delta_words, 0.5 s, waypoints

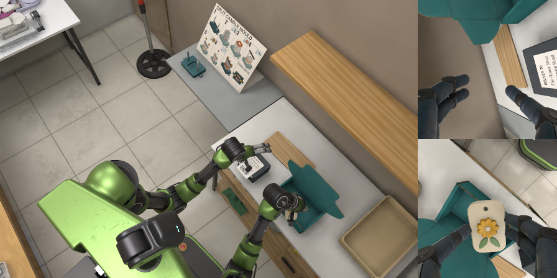R 357 1299 313, 17 98 6, -97 16 15, 47, tips 0 -32 145, 12 32 147, -12 32 146. L 247 1256 564, 82 49 29, -53 85 5, 53, tips 0 36 145, 12 -34 147, -12 -34 147. Base. Camera 2271, 1 90 44, 100 -1 0

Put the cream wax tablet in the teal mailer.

R right 59 down 56 away 53 tipaway 5 cw 13 tipleft 3 close 15t500512497i500489498m500490498 L right 0 open 1t500500500i500500500m500500500 B500500500
